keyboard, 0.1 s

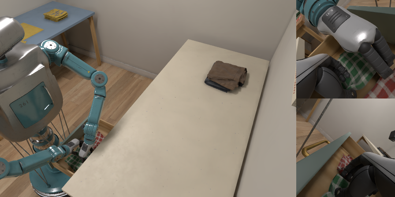R -431 1168 716, 11 98 18, 50 -21 84, 31, tips 15 24 124, 21 70 125, 4 70 125. L -356 1168 673, 10 98 18, 50 -21 84, 32, tips 15 -23 124, 21 -70 125, 4 -71 125. Base. Camera 1852, 0 71 71, 100 0 0

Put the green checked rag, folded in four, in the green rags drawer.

R> r7 x1 L> r7 k1 x1
